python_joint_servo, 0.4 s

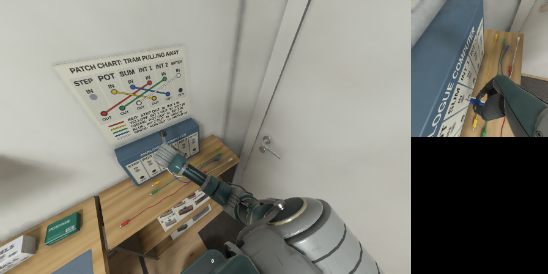R joints 21 14 -27 104 2 -98 133, 553 -81 139, 51 44 -74, 2 -87 -50, 1, tips 15 36 124, 16 59 125, 7 45 62, -10 42 56, -22 42 51. Torso joints 860. Base. Camera 104 -28 735, 59 -38 -71, -54 -84 0
arm.servo_j([0.358, 0.240, -0.474, 1.811, 0.036, -1.715, 2.317])
arm.gripper.move(0.001)
arm.move_thumb(0.015, 0.036, 0.124)
arm.move_index(0.016, 0.059, 0.125)
arm.move_middle(0.007, 0.045, 0.062)
arm.move_ring(-0.010, 0.042, 0.056)
arm.move_little(-0.022, 0.042, 0.051)
torso.move(0.860)
base.move(0.000, 0.000, 0.000)

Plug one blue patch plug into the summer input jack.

arm.servo_j([0.394, 0.217, -0.470, 1.759, 0.038, -1.729, 2.312])
arm.gripper.move(0.000)
arm.move_thumb(0.016, 0.043, 0.122)
arm.move_index(0.017, 0.052, 0.123)
arm.move_ring(-0.010, 0.043, 0.056)
arm.move_little(-0.021, 0.041, 0.051)
